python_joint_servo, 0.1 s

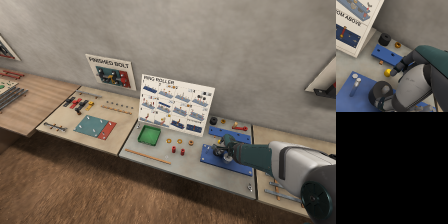R joints -54 34 117 -10 19, 362 466 80, -12 17 -98, 78 63 1, 33, tips 15 13 124, 15 81 126, 7 43 74. Torso joints 625. Base. Head 66 49. Camera -28 244 773, 27 60 -76, 91 -41 0
arm.servo_j([-0.950, 0.590, 2.034, -0.167, 0.337])
arm.gripper.move(0.033)
arm.move_thumb(0.015, 0.013, 0.124)
arm.move_index(0.015, 0.081, 0.126)
arm.move_middle(0.007, 0.043, 0.074)
torso.move(0.625)
base.move(0.000, 0.000, 0.000)
head.move(1.150, 0.856)

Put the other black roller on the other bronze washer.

arm.servo_j([-0.952, 0.596, 1.921, -0.062, 0.357])
arm.move_thumb(0.015, 0.014, 0.124)
head.move(1.148, 0.856)
